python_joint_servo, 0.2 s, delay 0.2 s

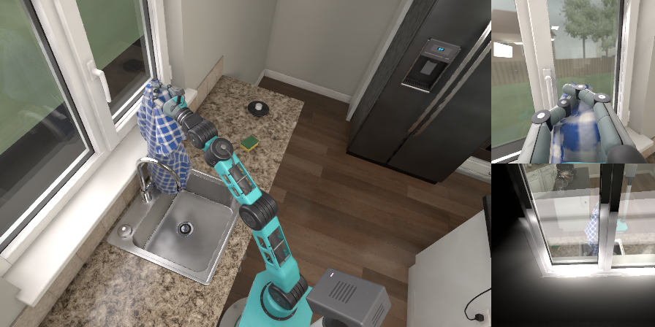R joints 22 28 40 -1 11 90, 674 -262 678, 92 -36 18, -36 -93 0, 0, tips 0 0 119, 19 -6 117, 0 14 126, -19 3 122. Camera 182 428 1364, 13 -60 -79, -93 -35 12
arm.servo_j([0.388, 0.493, 0.694, -0.017, 0.200, 1.575])
arm.gripper.move(0.000)
arm.move_thumb(0.000, 0.000, 0.119)
arm.move_index(0.019, -0.006, 0.117)
arm.move_middle(0.000, 0.014, 0.126)
arm.move_ring(-0.019, 0.003, 0.122)

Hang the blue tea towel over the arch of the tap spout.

arm.servo_j([0.263, 0.432, 0.693, -0.016, 0.427, 1.571])
arm.move_thumb(0.000, 0.017, 0.108)
arm.move_index(0.019, -0.006, 0.118)
arm.move_middle(0.000, -0.007, 0.117)
arm.move_ring(-0.019, -0.008, 0.117)
